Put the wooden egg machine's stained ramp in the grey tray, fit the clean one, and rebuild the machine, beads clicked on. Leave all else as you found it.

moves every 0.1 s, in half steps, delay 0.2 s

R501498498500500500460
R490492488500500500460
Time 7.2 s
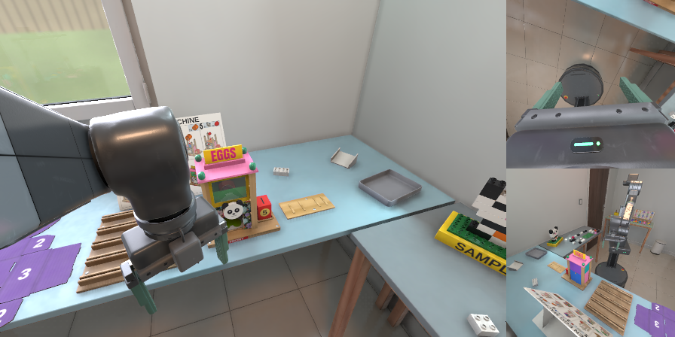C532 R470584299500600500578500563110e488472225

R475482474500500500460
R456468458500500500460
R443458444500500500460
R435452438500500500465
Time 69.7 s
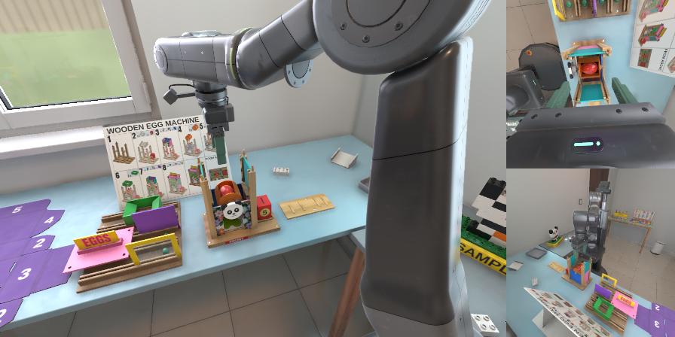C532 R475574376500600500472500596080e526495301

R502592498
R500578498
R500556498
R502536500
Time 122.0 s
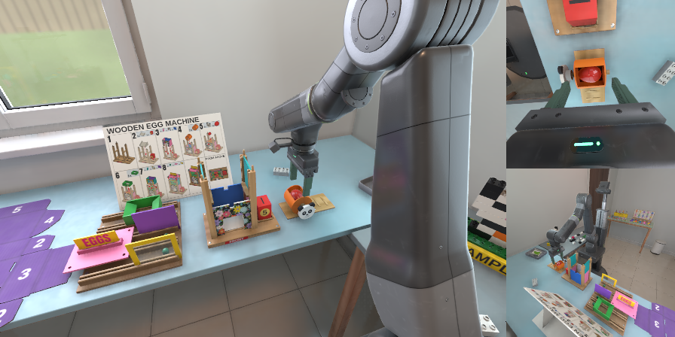C532 R531611393500600500472500596079e538499318

hold
R498500498
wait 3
R500518498
R498540498500502500500
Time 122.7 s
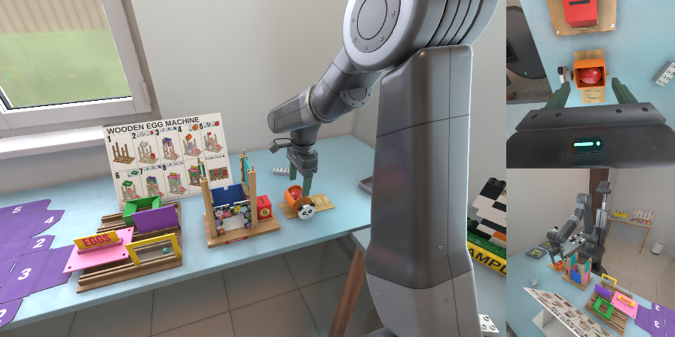C532 R530612393500600500472500596079e538499318

R498544498
R500532498
R500516498
hold
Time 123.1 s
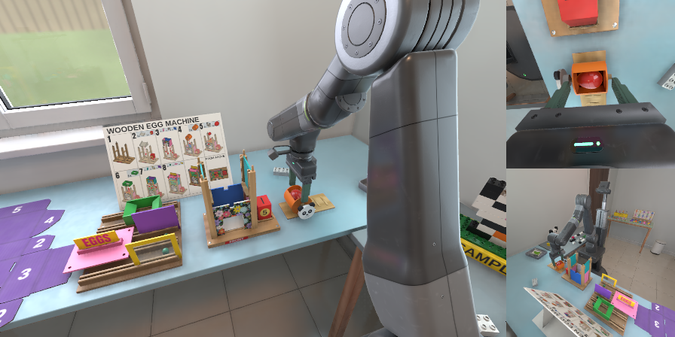C532 R530620393500600500473500596079e536501322

hold
R502498498500500500460
R502500498500500500460
R500500498500500500460
hold
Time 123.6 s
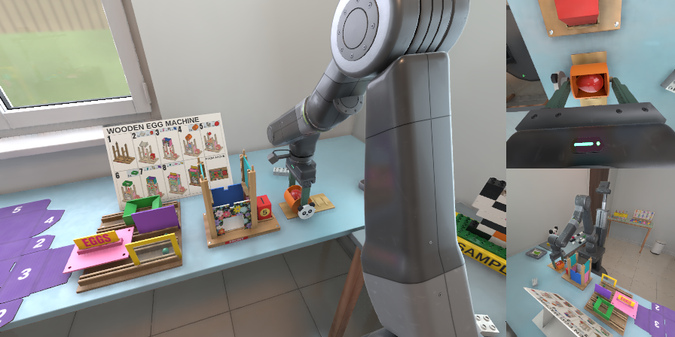C532 R530620393500600500473500596079e536501323

hold
R500498498500500500460
R500498498500500500490
R500498498500500500490
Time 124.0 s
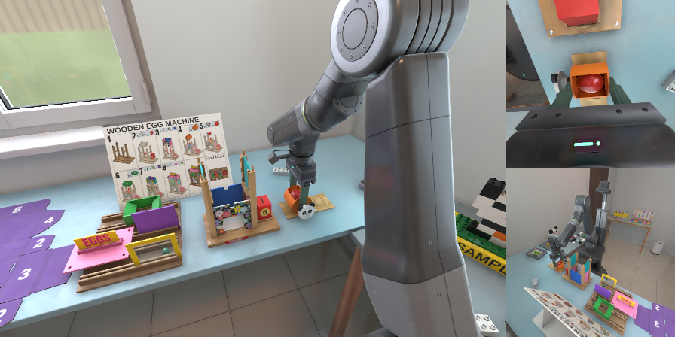C532 R530621393500600500473500596065e536502323

R500498498500500500490
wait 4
R494474496
R487446493
R473422490
R461408487
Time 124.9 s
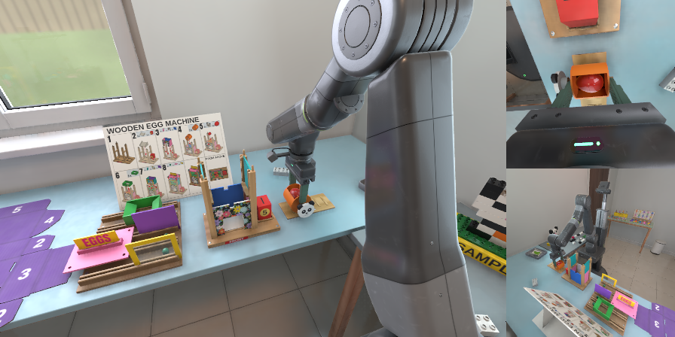C532 R528615392500600500473500596065e537500319

R455400484
R453400484
R453402484
R453402484
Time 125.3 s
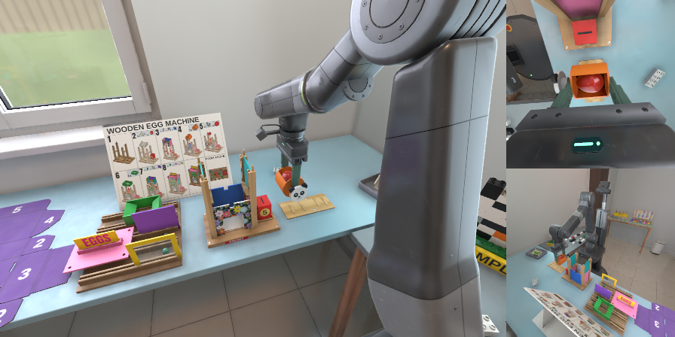C532 R518592389500600500473500596065e537495308

R455402484
R455402484
R453404482
R447406482
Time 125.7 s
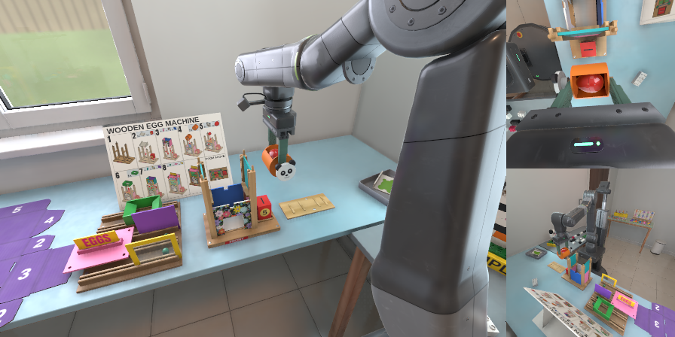C532 R509574386500600500473500596065e538493301

R435418479
R424434476
R412456471
R406480468
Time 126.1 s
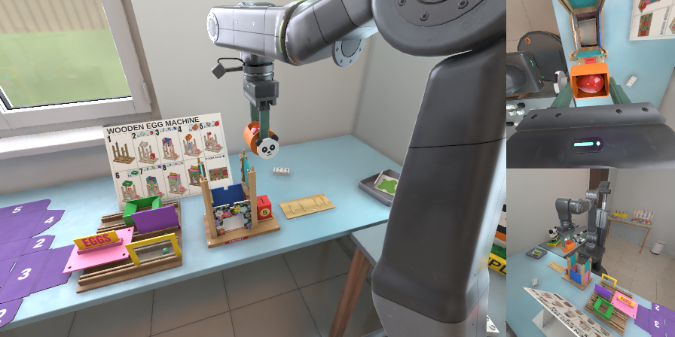C532 R495556382500600500473500596065e535493299

R416510473500498502500
R437538479
R467570487
R488594495
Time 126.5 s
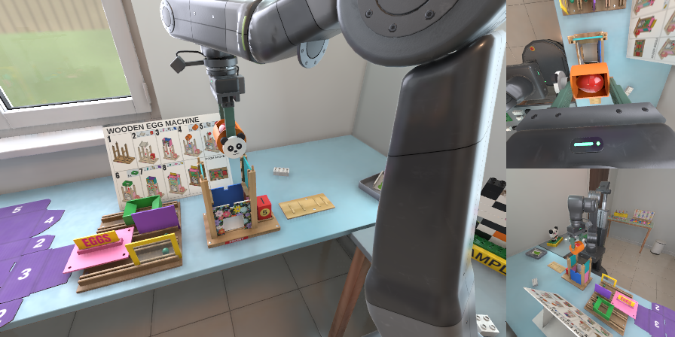C532 R478558377500600500472500596065e529494300

R500606498
R504606498
R504598498
R502588500
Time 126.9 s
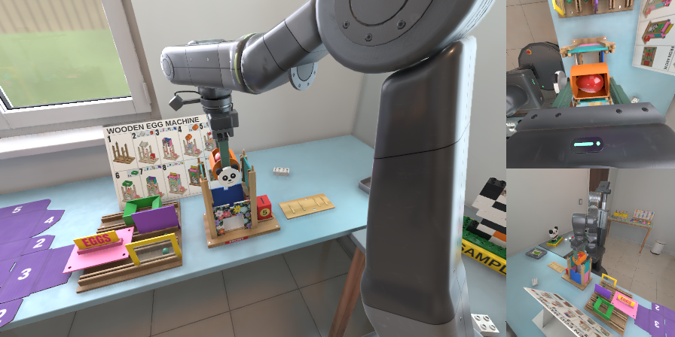C532 R476580376500600500472500596065e526496302

R502568498
R502546498
R502520498
R502504498
